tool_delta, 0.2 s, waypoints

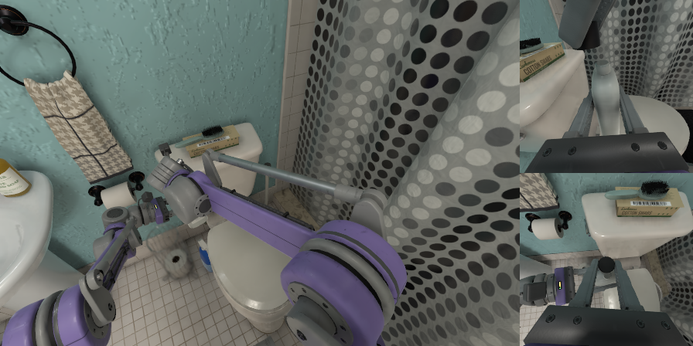R -249 571 500, -20 76 62, 95 0 30, 29. L -231 673 499, 81 26 53, 55 0 -83, 38. Camera 1467, 0 73 68, 100 0 0

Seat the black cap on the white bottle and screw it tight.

R488502494500500500471 L500500500500500500490
